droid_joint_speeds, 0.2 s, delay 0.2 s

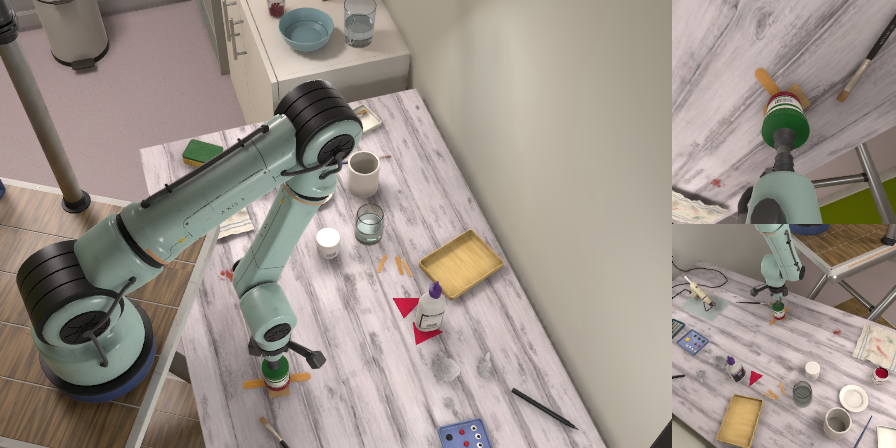R joints -42 66 3 139 6 -25 38, 495 78 65, 0 0 -100, 0 -100 0, 40. Camera 718 -503 1403, -11 57 -82, 98 21 2

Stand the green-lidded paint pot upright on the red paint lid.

[0.00, -0.24, 0.00, 0.14, 0.02, 0.10, -0.01, 0.00]
